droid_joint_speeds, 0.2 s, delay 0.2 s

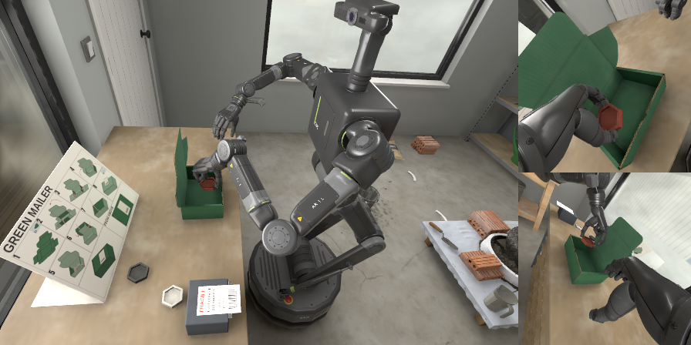R joints 35 81 -52 121 106 -27 -38, 389 -231 956, 20 28 -94, 53 77 34, 79, tips 15 0 124, 21 94 125, 4 94 125, -13 93 122, -28 94 107. L joints 48 25 -56 109 35 -81 33, 459 24 924, 0 0 -100, -86 51 0, 52, tips 16 -13 124, 24 -80 125, 6 -80 125, -10 -43 56, -22 -41 51. Torso joints 333. Base. Camera 405 765 1624, -13 -74 -66, -99 10 9

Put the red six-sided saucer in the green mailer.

[0.00, 0.00, 0.00, 0.00, -0.01, 0.00, 0.01, 0.18, 0.000, 0.000, 0.000, 0.000, 0.000, 0.000, 0.000, 0.000, 0.000, 0.000, 0.000, 0.000, 0.000, 0.000, 0.000, -0.26, -0.10, -0.15, -0.42, -0.28, 0.50, -0.07, 0.61, 0.000, 0.000, 0.000, 0.000, 0.000, 0.000, 0.000, 0.000, 0.000, 0.000, 0.000, 0.000, 0.000, 0.000, 0.000, 0.000, 0.000, 0.000, 0.00]
